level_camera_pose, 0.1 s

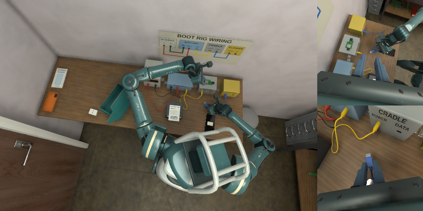R 364 1254 414, -27 87 42, 84 0 54, 16. L 267 965 473, 55 84 -5, -9 1 -100, 24. Base. Camera 1322, 0 95 32, 100 0 0
R591814354473587542584500554016 L567741368555584495491501400024 B500500500

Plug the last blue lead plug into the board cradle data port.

R594813359484587547595500532001
